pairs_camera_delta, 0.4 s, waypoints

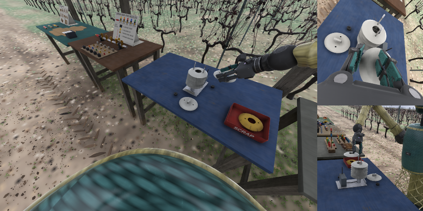R 365 -175 599, -43 0 91, 64 -71 30, 42. Base. Camera 557, 0 -65 -76

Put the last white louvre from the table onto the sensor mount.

position x=-66 y=-61 z=-8 rotation rx=+0.0 ry=+0.3 rz=+0.2 grip=-5 | base forward=+0 left=+0 turn_left=+0.0
